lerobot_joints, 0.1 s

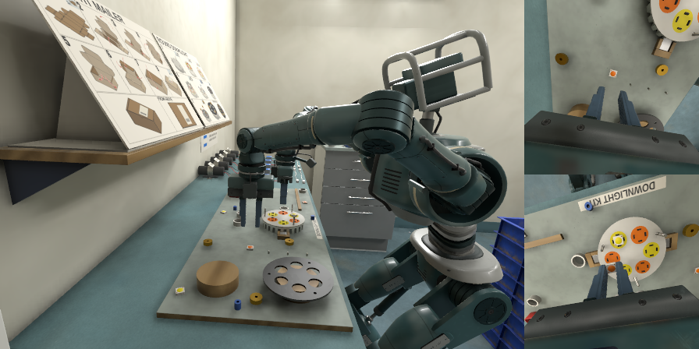R joints 114 20 -107 98 -68 79 -107, 428 -39 87, 0 0 -100, 0 100 0, 17. L joints 123 30 -126 86 -60 76 -46, 515 181 100, 0 0 -100, -100 -1 0, 26. Torso joints 251. Base. Camera 455 828 392, 5 -97 -25, -100 -6 3
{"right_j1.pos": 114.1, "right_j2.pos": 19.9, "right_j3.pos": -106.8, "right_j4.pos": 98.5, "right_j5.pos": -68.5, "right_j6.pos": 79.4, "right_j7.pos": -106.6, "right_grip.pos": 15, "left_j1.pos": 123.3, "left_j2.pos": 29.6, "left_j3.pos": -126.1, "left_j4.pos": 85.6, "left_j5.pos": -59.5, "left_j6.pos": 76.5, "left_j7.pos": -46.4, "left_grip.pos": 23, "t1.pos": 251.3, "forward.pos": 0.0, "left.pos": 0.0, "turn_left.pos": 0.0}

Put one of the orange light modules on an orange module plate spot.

{"right_j1.pos": 113.1, "right_j2.pos": 19.5, "right_j3.pos": -107.3, "right_j4.pos": 98.9, "right_j5.pos": -69.6, "right_j6.pos": 78.3, "right_j7.pos": -106.3, "right_grip.pos": 8, "left_j1.pos": 123.2, "left_j2.pos": 29.6, "left_j3.pos": -126.1, "left_j4.pos": 85.6, "left_j5.pos": -59.5, "left_j6.pos": 76.5, "left_j7.pos": -46.4, "left_grip.pos": 23, "t1.pos": 251.3, "forward.pos": -0.1, "left.pos": 0.0, "turn_left.pos": 0.0}
